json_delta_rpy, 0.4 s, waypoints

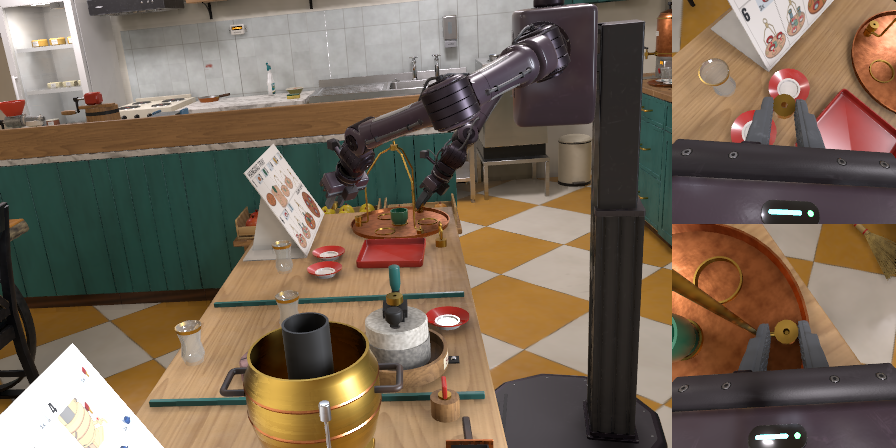R 455 -350 37, 58 -19 -79, -31 -95 0, 29. L 593 154 191, 49 -51 -71, -72 -70 0, 22. Base. Camera 88 1716 651, 29 -91 -30, -96 -28 -10

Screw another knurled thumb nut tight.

{"right": {"position": {"x": -0.5, "y": -4.5, "z": -0.4}, "rotation": {"roll": 0.0, "pitch": 0.1, "yaw": 36.8}}, "left": {"position": {"x": -0.4, "y": -0.2, "z": 0.3}, "grip": 0.12}, "base": {"forward": 0.0, "left": 0.1, "turn_left": 0.0}}
